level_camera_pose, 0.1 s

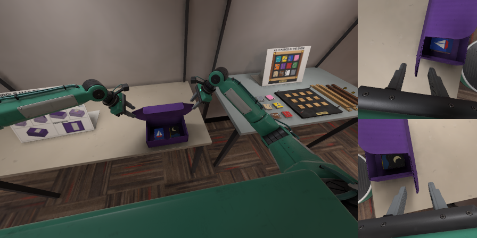R 83 469 510, -45 89 12, -16 -21 97, 44. L -249 470 447, 38 88 28, 23 20 -95, 44. Base. Camera 1448, 0 77 64, 100 0 0
R521617377455589512484479597044 L438618362538588528523520405044 B500500500

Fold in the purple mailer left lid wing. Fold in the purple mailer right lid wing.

R519620378455589512485479597044 L439621363538588529524520405044
